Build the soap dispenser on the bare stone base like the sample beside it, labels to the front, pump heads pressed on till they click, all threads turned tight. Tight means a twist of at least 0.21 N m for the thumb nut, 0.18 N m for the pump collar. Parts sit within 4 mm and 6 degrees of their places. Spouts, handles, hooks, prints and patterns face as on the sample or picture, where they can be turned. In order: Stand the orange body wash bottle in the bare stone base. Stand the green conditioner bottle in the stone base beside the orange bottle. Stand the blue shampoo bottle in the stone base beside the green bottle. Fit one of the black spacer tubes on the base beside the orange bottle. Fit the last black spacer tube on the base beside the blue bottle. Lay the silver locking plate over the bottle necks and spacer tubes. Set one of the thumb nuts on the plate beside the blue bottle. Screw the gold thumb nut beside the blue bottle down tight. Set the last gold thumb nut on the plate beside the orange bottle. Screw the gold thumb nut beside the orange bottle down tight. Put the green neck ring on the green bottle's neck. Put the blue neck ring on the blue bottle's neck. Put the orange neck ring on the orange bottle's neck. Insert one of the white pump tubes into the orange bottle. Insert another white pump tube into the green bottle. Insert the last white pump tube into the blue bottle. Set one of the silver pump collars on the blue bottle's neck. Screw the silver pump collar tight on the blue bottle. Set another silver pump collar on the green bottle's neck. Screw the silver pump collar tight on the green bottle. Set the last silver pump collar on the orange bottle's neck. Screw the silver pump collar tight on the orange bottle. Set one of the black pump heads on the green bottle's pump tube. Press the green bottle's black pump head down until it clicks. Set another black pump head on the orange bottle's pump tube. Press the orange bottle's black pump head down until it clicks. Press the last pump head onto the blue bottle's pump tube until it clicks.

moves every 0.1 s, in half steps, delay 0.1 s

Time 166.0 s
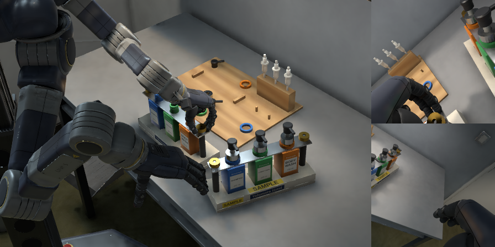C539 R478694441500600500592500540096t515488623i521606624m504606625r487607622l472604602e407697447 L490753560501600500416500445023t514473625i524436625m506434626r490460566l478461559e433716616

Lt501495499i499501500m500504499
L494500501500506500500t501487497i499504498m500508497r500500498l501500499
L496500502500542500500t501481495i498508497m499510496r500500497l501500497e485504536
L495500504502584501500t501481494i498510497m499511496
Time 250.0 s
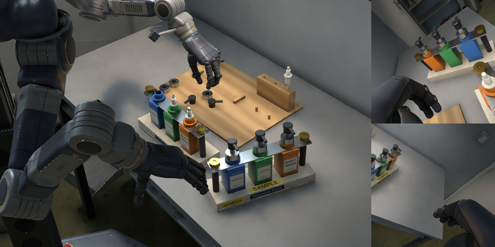C539 R478693441500600500592500540096t515488623i521606624m504606625r487607622l472604602e407698447 L496740596506600495423508563024t515473624i524434625m506433625r490461564l478460557e410707660

L581494534501466503500r500499501
L583494535499464502500r500500501
L581494534501464503500l501501501e556476490
L580494536502466501500e558472489
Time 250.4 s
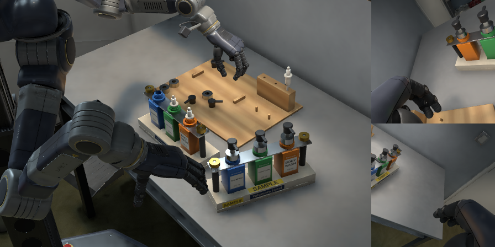C539 R477693441500600500592500540096t515488623i521606624m504606625r487607622l472604602e407697447 L515739604504600496409505541024t515473624i524434625m506433625r490460566l478460559e422704657

L581494537502466501500e559472482
L581494534502466501500e560470476
L581494534502466501500e561466472
L581494534502466501500e562464467
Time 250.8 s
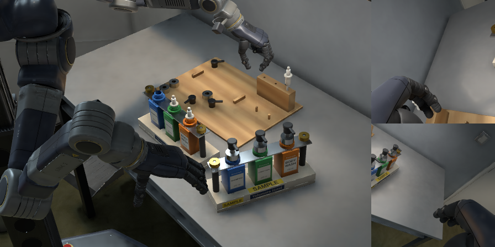C539 R477693441500600500592500540096t515488623i521606624m504606625r487607622l472604602e407697447 L533738611502600498401503516024t515473624i524434625m506433625r490460566l479461560e435698654

L581494534502466501500e563462461
L580496536502466501500e564458454
L574502534502468501500
L547516523503478499500
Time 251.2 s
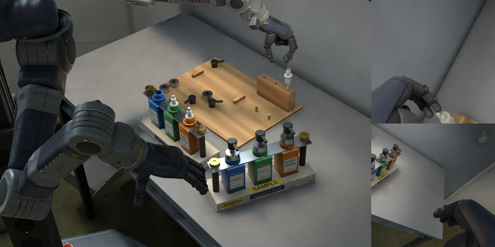C539 R477693441500600500592500540096t515488623i521606624m504606625r487607622l472604602e406698447 L553738619500600499401500487024t515473624i524434625m506433625r490460566l479461560e452687642

L521528512503490499500
L504520508
hold
hold
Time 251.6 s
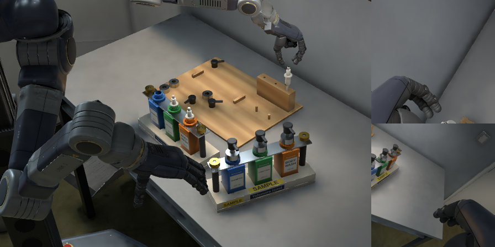C539 R477693441500600500592500540096t515488623i521606624m504606625r487607622l472604602e406698447 L557742621500600500402500483024t515473624i524434625m506433625r490460566l479461560e454686638

hold
L499514502
L499528502
L498534503
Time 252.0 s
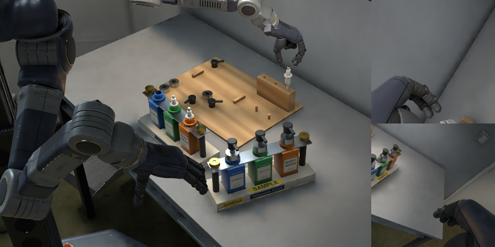C539 R477693441500600500592500540096t515488623i521606624m504606625r487607622l472604602e406698447 L557745621500600500401500483024t515473624i524434625m506433625r490460566l479461560e454687637

L498534503
L496530502
L497520501t500497500i500503500m500504500
L497508501500498500500t500496500i500504500m500505500
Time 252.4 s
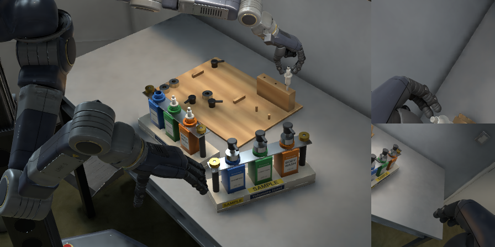C539 R477693441500600500592500540096t515488623i521606624m504606625r487607622l472604602e406698447 L557751621500600500401500483022t516472624i524434625m506434625r490460566l479461560e454688634

Lt499496500i500504500m500505500
Lt499496500i500504500m500505500
Lt500496500i500504500m500505500
Lt500496500i500504500m500505500
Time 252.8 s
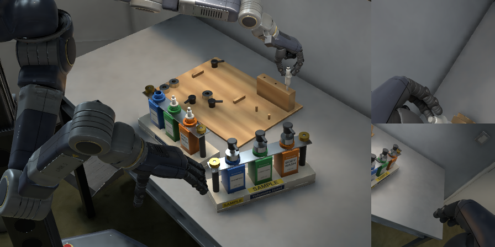C539 R477693441500600500592500540096t515488623i521606624m504606625r487607622l472604602e406698447 L557752621500600500402500482013t515467624i524439625m506440625r490460566l479461560e454688634

Lt500498500i500504500m500501500
Lt500501500i500504500
Li500505500
Lt500495499i499501500m500503499
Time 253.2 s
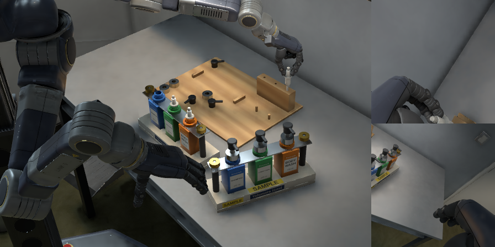C539 R477693441500600500592500540096t515488623i521606624m504606625r487607622l472604602e406698447 L557752621500600500402500482009t515467625i524444626m506442626r490460566l479461560e454688634

Lt501490498i499502499m500505498r500499498l500499498
L497496501t501493498i499501498m500504498r500500497l500500497
L497476501t501493498i499503498m500505498
L497454501t501492498r500500497l501500498
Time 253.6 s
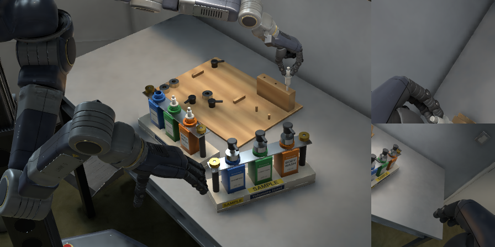C539 R477693441500600500592500540096t515488623i521606624m504606625r487607622l472604602e406698447 L557750621500600500402500482007t515465624i524443625m506442626r490460563l479461557e454688635

L496440502m500506498r500500497l501499498
L494436501t500491497r500500497l501499498e501478520
L497434501m500506497r500500497l500500498e504474515
L496434499l500500498e505474513
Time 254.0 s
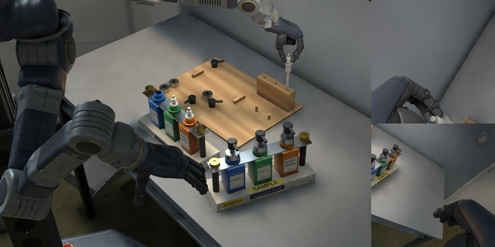C539 R477693441500600500592500540096t515488623i521606624m504606625r487607622l472604602e406698447 L557738621500600500402501482007t515465624i523443625m506442626r491460560l479460555e454685638

L491436496r500499497l500500498
L479444488500498500500t501495499m500502499l500499498
L453462470500494500500t502498500m500499501r499499499
L428482450500488500500t502496500r499498500
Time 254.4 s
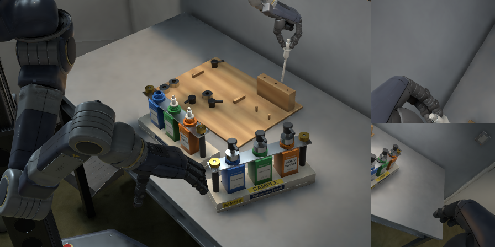C539 R478693441500600500592500540096t515488623i521606624m504606625r487607622l472604602e406698447 L552725617501600500402501480004t514463624i524442625m506447624r490459557l479459552e453683643

L416490442500486500500t502495499i499505499m500501500l500499500
L413490440499488502500t502493498r500498499e480524511
L410490440499492502500t502493497i499506498m500502499l500499499e483520507
L409490444499498502500t502492497i499507497e481522506
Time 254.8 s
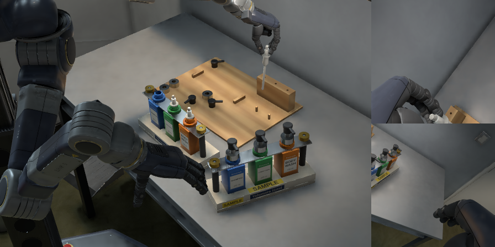C539 R477693441500600500592500540096t515488623i521606624m504606625r487607622l472604602e406698447 L536722606501600500404501472003t514463624i524442626m506447624r490457557l478458552e449687646

L408486451499512502500t502491497i499508497m500502499e476520513
L408482461499524502500t503490497i499508497m500503499e472518522
L416480473502530501500e470514526
L427482483502536501500i498508497r500500499e469510527
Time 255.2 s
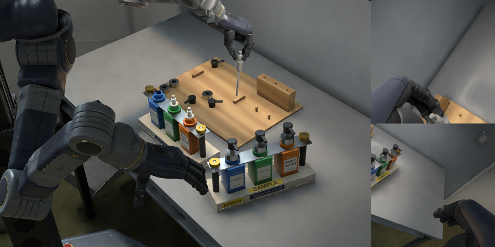C539 R477693441500600500592500540096t515488623i521606624m504606625r487607622l472604602e407698447 L514718595501600500401501485001t514462623i525443625m506450623r490457556l478458551e442693651

L438482491499538502500e468506529
L447484495499538502500e469504530
L452484499499536502500t503492498i498508498m500499501e471500528
L454482500499536502500t503494499i498507498m500498501
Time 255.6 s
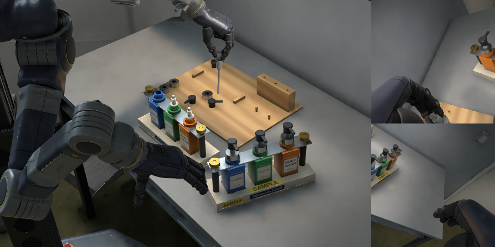C539 R477693441500600500592500540096t515488623i521606624m504606625r487607622l472604602e407698447 L504715593501600500401501510001t514462623i524442625m506450623r490457556l478458551e436694656

L454482500500538500500
L452482499500538500500m500499500
L451482500500536500500
L453484501499536502500
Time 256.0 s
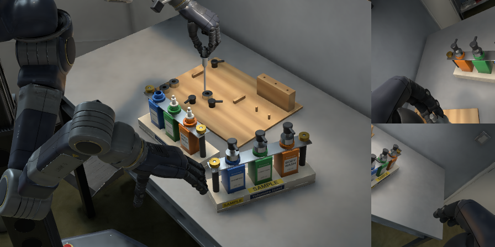C539 R477693441500600500592500540096t515488623i521606624m504606625r487607622l472604602e407697447 L494712593501600500408501538002t514462624i524442626m506449623r490457556l478458551e430694661

L454484500499536502500
L454482500500536500500
L454482500500536500500
L452484499500536500500e481490516
